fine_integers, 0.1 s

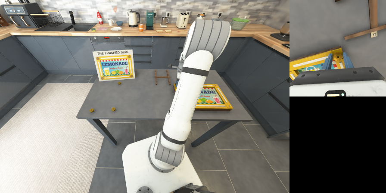R 475 -306 56, 0 0 -100, 86 -50 0, 34. Base. Head -18 50. Camera -3 126 595, 61 -20 -77, -31 -95 0
47550,-30640,5556,-27219,-15651,9,3422,0,0,0,-3107,8740

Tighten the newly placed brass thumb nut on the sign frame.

47576,-30625,5545,-22275,-22129,18,3422,0,0,5,-3098,8740
